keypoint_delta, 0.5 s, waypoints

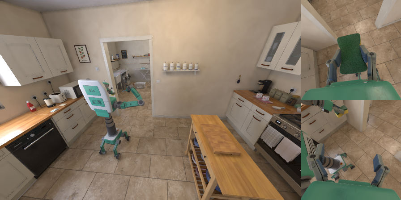R -490 714 1737, -60 61 52, 78 31 54, 116. L -831 833 1965, 18 69 70, 97 1 -26, 46. Base. Camera 1008, -2 46 89, 100 4 0

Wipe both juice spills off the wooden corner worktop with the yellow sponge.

R498499501500502501500501500 L498500501496500501505501499 B493464455
